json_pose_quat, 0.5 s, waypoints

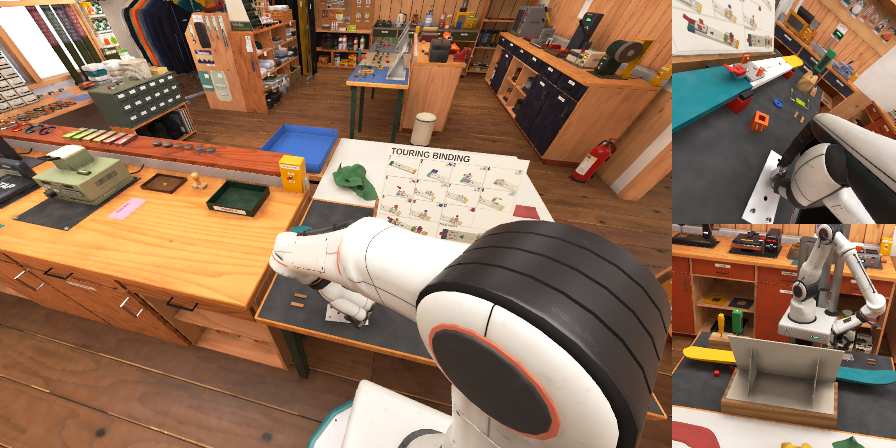R 332 257 41, 0 0 -100, 23 -97 0, 0, tips 21 50 176, 23 81 178, 9 62 97, -14 57 86, -30 57 77. Base. Camera 17 187 699, 66 25 -70, 36 -93 0
{"arm": {"position": [0.332, 0.257, 0.041], "rotation": [0.002, 0.993, 0.118, -0.002], "gripper": 0.000, "thumb": [0.021, 0.050, 0.176], "index": [0.023, 0.081, 0.178], "middle": [0.009, 0.062, 0.097], "ring": [-0.014, 0.057, 0.086], "little": [-0.030, 0.057, 0.077]}, "base": [0.000, 0.000, 0.000]}

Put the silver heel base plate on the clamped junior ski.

{"arm": {"position": [0.344, 0.239, 0.064], "rotation": [0.002, 0.994, 0.113, -0.002], "thumb": [0.023, 0.071, 0.169], "index": [0.027, 0.060, 0.169], "middle": [0.009, 0.062, 0.090], "ring": [-0.015, 0.059, 0.080], "little": [-0.030, 0.058, 0.073]}}
